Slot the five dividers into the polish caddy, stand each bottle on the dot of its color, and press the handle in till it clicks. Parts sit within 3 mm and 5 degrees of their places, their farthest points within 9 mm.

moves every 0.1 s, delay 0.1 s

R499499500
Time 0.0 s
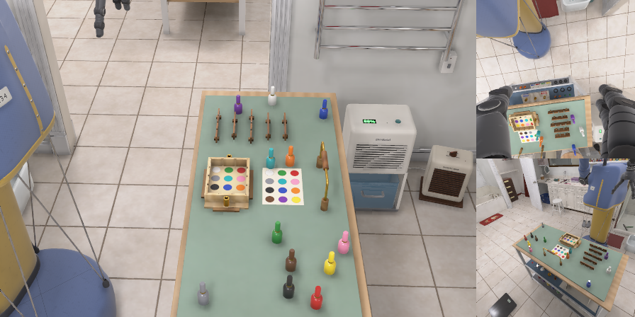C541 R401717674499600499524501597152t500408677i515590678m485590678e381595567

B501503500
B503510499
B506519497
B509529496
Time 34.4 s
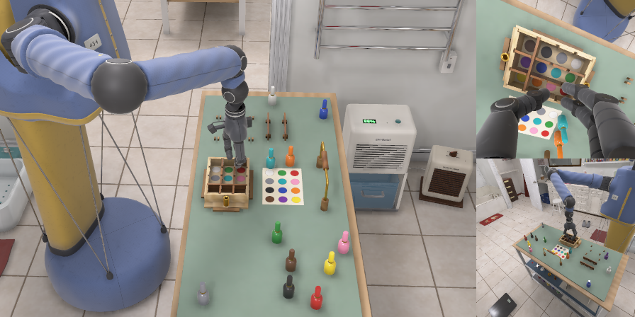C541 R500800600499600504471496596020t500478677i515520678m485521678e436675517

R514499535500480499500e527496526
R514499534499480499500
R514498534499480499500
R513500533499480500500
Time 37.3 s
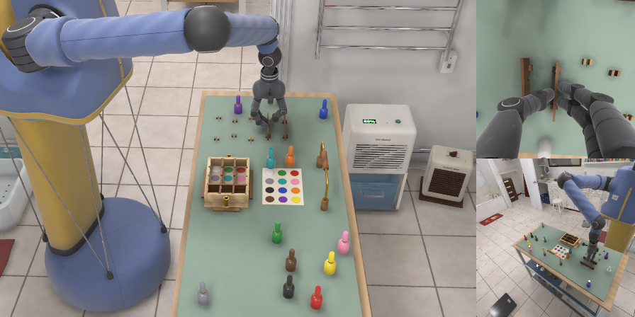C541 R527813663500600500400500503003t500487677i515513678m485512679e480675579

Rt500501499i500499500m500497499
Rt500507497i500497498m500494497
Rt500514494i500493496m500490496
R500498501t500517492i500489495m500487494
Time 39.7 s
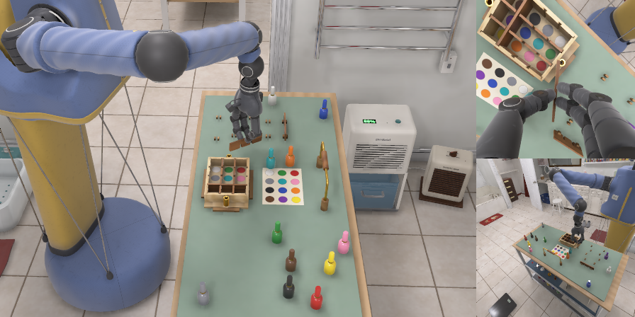C541 R506797621494600498448498585000t500489676i515511677m485510678e456670538

R486497473499519501500e480501478
R486497473499518501500e479503477
R485498471499518502500e478501478
R485499470499519502500e477490482
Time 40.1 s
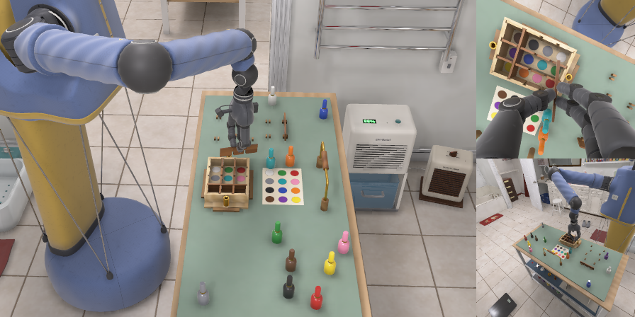C541 R501796609493600499473499596000t500489676i515511677m485510678e448671529

R484501470498518501500e477492482
R484504471498516501500e478501480
R488508478499511501500e484508483
R494508487
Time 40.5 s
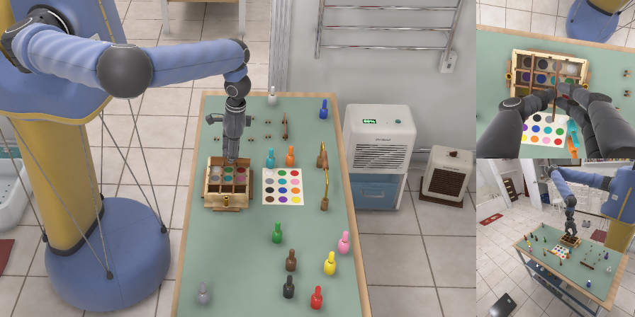C541 R494797596491600500498500600000t500489676i515511677m485510678e438669521

R498505496500502500500
hold
R499499502499500500500
hold
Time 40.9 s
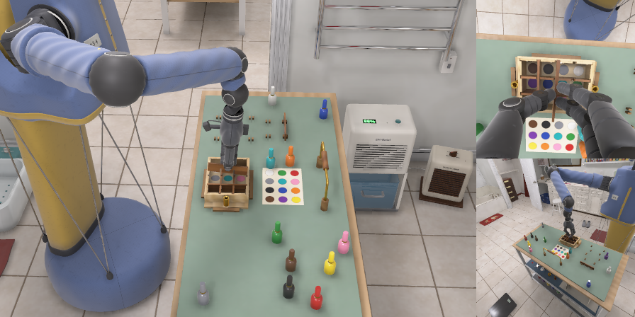C541 R493800592490600500504500600000t500489676i515511677m485510678e436671518

hold
R500500501501498500500
R500502500502497499500
R499504500
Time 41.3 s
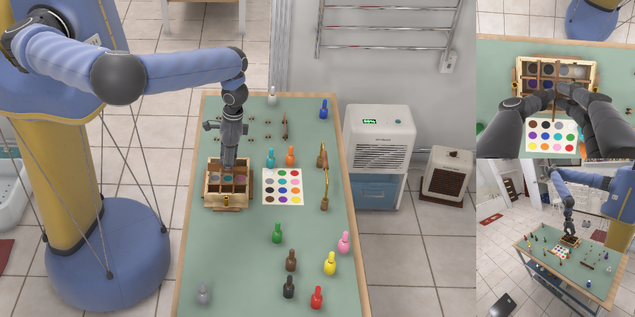C541 R493800592490600500502500600000t500489676i515511677m485510678e435671517

R499504501
R500504502
R501502502
R500502501500500498500
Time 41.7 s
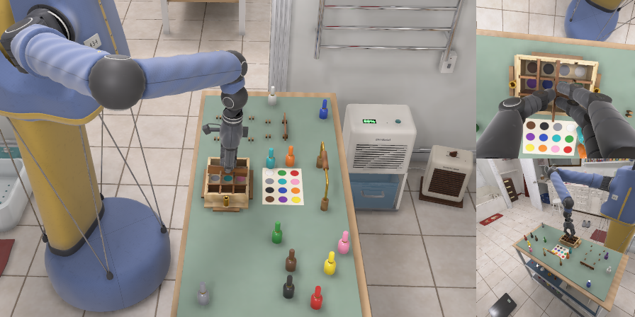C541 R493803592491600501501499600000t500489676i515511677m485510678e436673517

R499502501500500496500
R497503501500500495500
R497503502500500495500
R497504502500500496500
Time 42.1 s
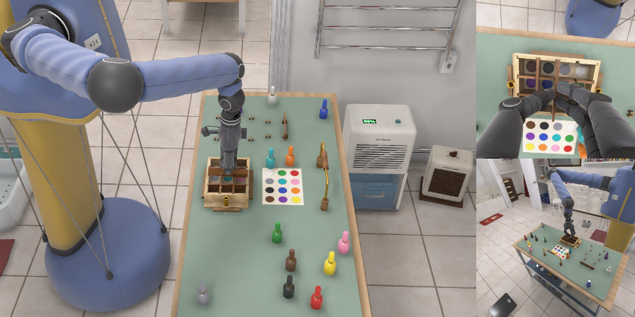C541 R493804592495600501501499600000t500489676i515511677m485510678e434674515

R498504501500500497500
R498504501500500498500
R499503501
R499503501
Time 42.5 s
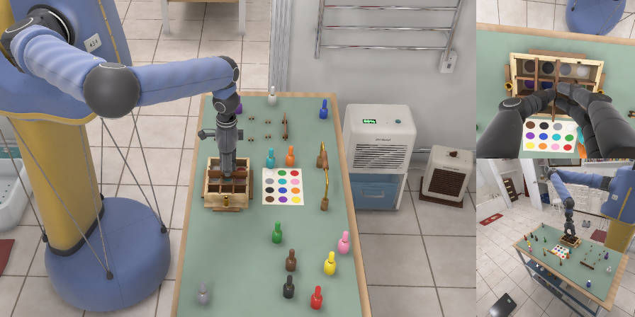C541 R492806592500600501500499600000t500489676i515511677m485510678e432676513

R499503501
R499502502
hold
hold
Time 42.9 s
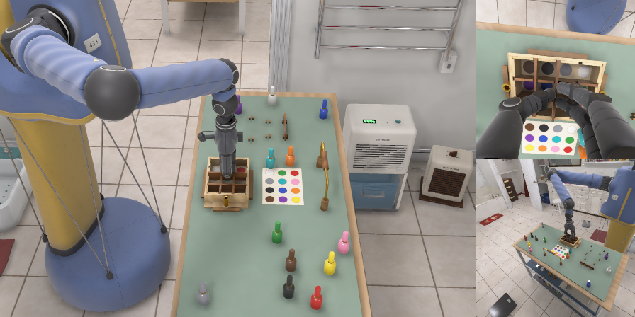C541 R492808592500600501500499600000t500489676i515511677m485510678e433677513

Rt500512495i500491497m500490496
Rt500505499i500497499m500496499
Rt500499500i500501500m500501500
Rt500498500i500502500m500502500
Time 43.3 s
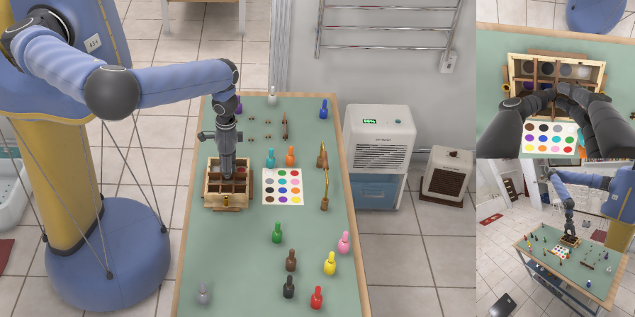C541 R492808592500600501500499600001t500488677i515511678m485510678e433677513

Rt500497499i500503500m500503500
Rt500497499i500504500m500504500
Rm500504500
Ri500503500m500504500
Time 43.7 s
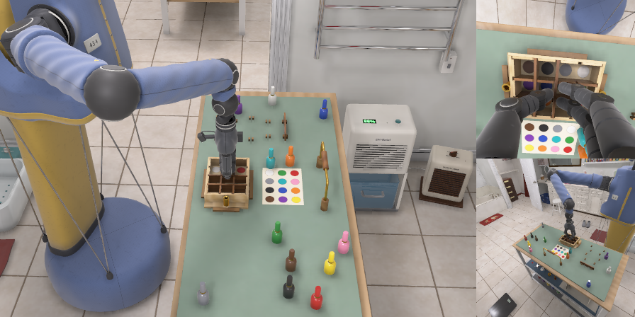C541 R492808592500600501500499600007t500484676i515515678m485513678e433677513

hold
Ri500502500m500503500
Rm500502501
Rm500501501
Ri500499500m500500501
Rt500496500i500503500m500506500
R500493501t500495500m500507500e498495500
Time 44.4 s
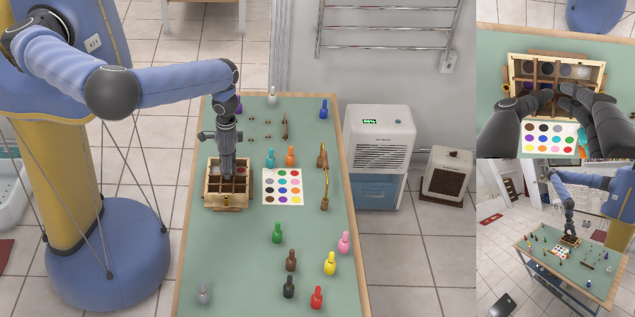C541 R492808592500600501500499600011t500483676i515517677m485516678e433677513

R500487502500499500500t500496501m500507500
R506482510500495500500m500502500
R512483520499490500500i500501501m500499500
R519487529499485500500
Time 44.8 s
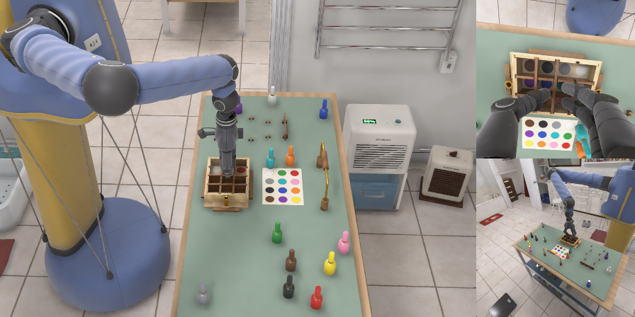C541 R493804594500600502498498600020t500479677i515520677m485522678e433674514

R522492534499482500500e529491528
R523495534500481500500m500499500e529493530
R523496533500480500500
R521498531500480500500
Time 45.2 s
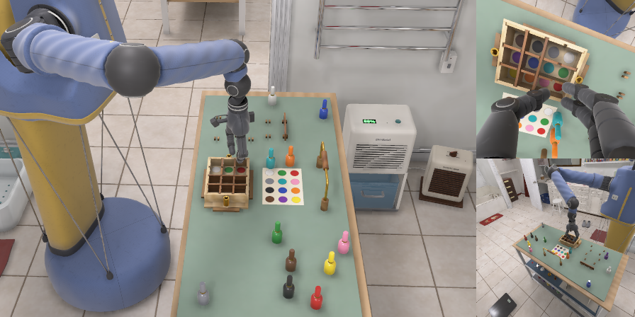C541 R502800606499600501474499596020t500479677i515521678m485521678e444669526

R520498530500480499500
R519499530500481499500e522498526
R519499530500481499500e521497527
R519500530500480499500e521498528
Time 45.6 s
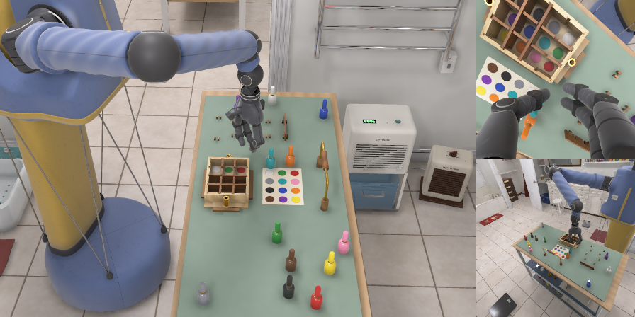C541 R511800618499600501447499585020t500479677i515521678m485521678e455668538

R519500528500480499500
R519500528500481499500
R519500528500481499500
R520500529500480499500
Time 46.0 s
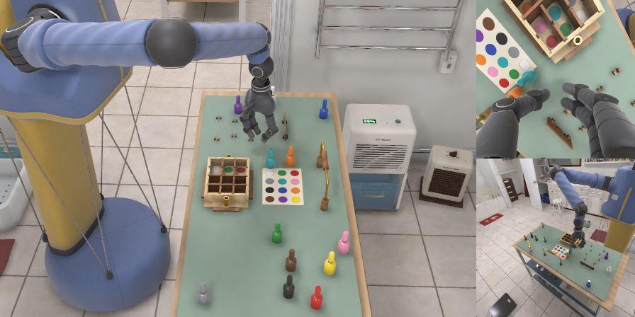C541 R519800630499600501425499567020t500479677i515521678m485521678e463667550

R520500530499480499500e518498533
R520501530499481500500e517497534
R520501531500481500500e516498534
R521503532500480499500e516502534
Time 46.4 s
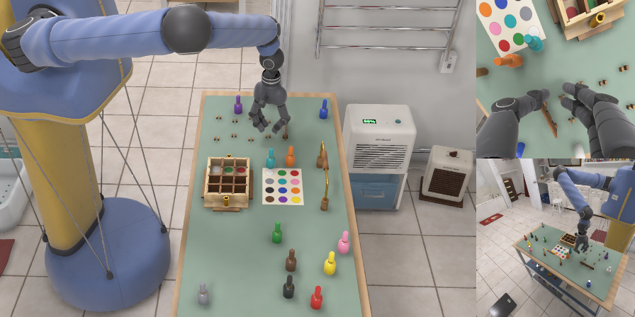C541 R529801644499600500408499540020t500479677i515521678m485521678e472665568

R522504533500480499500e517504537
R523507533500481499500
R523509533500483499500
R516511525500488499500
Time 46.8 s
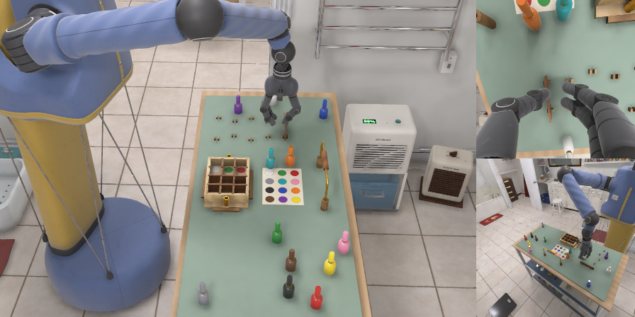C541 R538803655499600500401499515020t500479677i515521678m485521678e477666579

R509511515500494499500
R503507506500498499500
hold
hold
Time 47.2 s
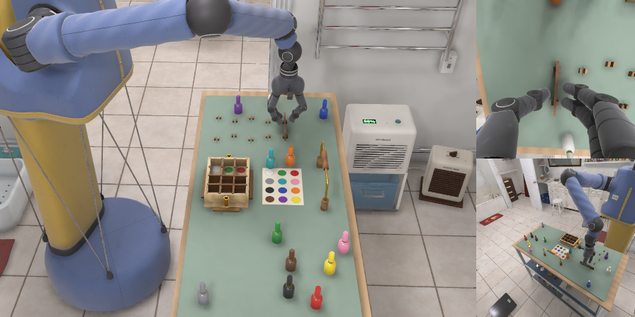C541 R543808663500600500400500503020t500479677i515521678m485521678e481669588

hold
R499504502t500504500i500496500m500497500
R499509502t500506500i500494500m500495500
R498511502i500494500m500495500
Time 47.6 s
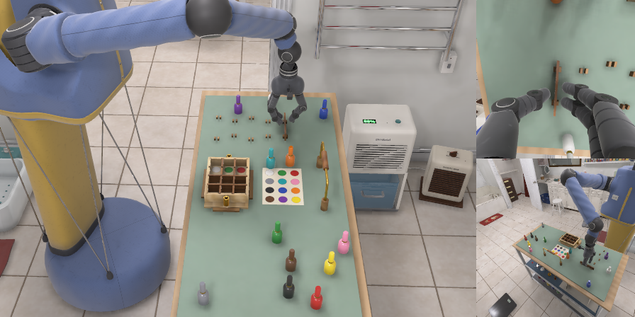C541 R542809663500600500400500503016t500481677i515519678m485519678e482671588

R498509501t500506500i500494500m500495500
R498506501t500506500i500494500m500495500
Rt500506500i500494500m500495500
R500499502t500501500i500499500m500495500
